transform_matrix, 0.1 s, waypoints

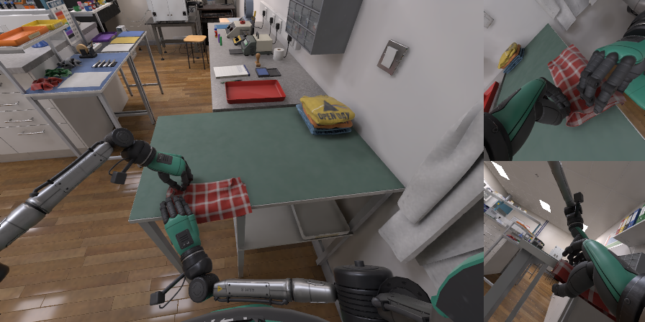R 401 155 891, 82 33 -47, 44 19 88, 66, tips 15 7 124, 21 87 125, 4 87 125, -13 88 121, -27 89 109. L 483 131 915, 0 -2 -100, 2 100 -2, 0, tips 15 -42 123, 21 -54 124, 4 -56 125, -13 -54 122, -28 -56 110. Base. Head -8 45. Camera 91 -11 1423, 68 -10 -72, -14 -99 0
right matrix: -0.378 0.436 0.817 0.401 0.926 0.186 0.329 0.155 -0.009 0.880 -0.474 0.891; gripper: 0.066; thumb: 0.015 0.007 0.124; index: 0.021 0.087 0.125; middle: 0.004 0.087 0.125; ring: -0.013 0.088 0.121; little: -0.027 0.089 0.109
left matrix: -1.000 0.018 0.004 0.483 0.018 1.000 -0.021 0.131 -0.005 -0.021 -1.000 0.915; gripper: 0.000; thumb: 0.015 -0.042 0.123; index: 0.021 -0.054 0.124; middle: 0.004 -0.056 0.125; ring: -0.013 -0.054 0.122; little: -0.028 -0.056 0.110
base: 0.000 0.000 0.000
head: -0.140 0.785

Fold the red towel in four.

right matrix: -0.378 0.437 0.817 0.401 0.926 0.186 0.329 0.155 -0.008 0.880 -0.475 0.891; gripper: 0.065; little: -0.027 0.090 0.109
left matrix: -1.000 0.018 0.003 0.483 0.018 1.000 -0.019 0.131 -0.003 -0.019 -1.000 0.912; gripper: 0.001; thumb: 0.015 -0.042 0.125; index: 0.021 -0.052 0.125; middle: 0.004 -0.052 0.126; ring: -0.013 -0.048 0.122; little: -0.028 -0.050 0.110
head: -0.149 0.785
